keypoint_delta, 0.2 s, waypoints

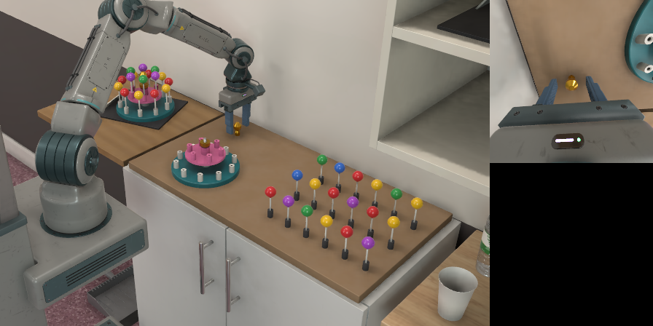R -11 923 1676, 0 100 0, -68 0 -73, 56. Base. Camera 976, 1 53 85, 100 -1 0

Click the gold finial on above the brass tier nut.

R500502500500500500500500500
